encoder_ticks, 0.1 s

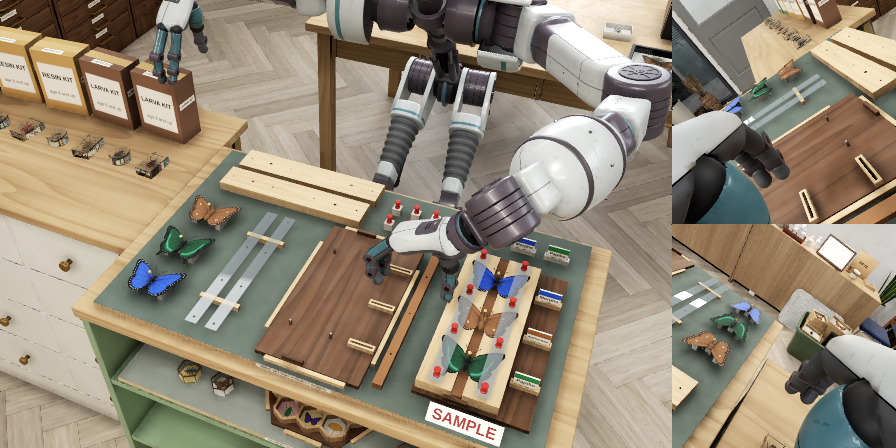R joints 34 86 37 130 87 -90 38, 540 -428 233, 0 0 -100, 100 0 0, 119, tips 21 -14 152, 30 130 154, 6 130 155. L joints 138 38 -99 63 135 -78 -70, 881 205 122, -1 -4 -100, 2 100 -4, 95, tips 22 1 154, 33 -113 155, 9 -117 154. Torso joints 274. Base. Camera 1681 392 988, -69 -28 -67, -38 93 0
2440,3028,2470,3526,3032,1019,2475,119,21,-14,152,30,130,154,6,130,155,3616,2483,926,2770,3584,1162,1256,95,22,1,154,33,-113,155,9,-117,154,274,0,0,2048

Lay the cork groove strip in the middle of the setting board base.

2441,3029,2471,3526,3033,1019,2475,119,21,-14,152,30,130,154,6,130,155,3609,2486,920,2775,3585,1174,1250,77,22,-10,154,33,-102,155,9,-106,154,274,0,0,2048
